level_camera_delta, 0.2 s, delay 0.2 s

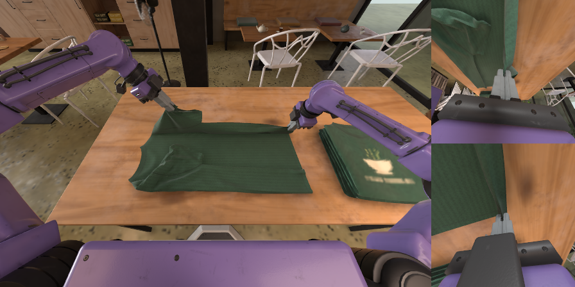R 335 472 427, 0 97 26, 0 -26 97, 4. L -164 345 412, 50 87 2, 20 -14 97, 4. Base. Head 0 54. Camera 542, 0 81 58, 100 0 0

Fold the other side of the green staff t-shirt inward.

R500500493504500500496 L500504479503513501502 B500500500
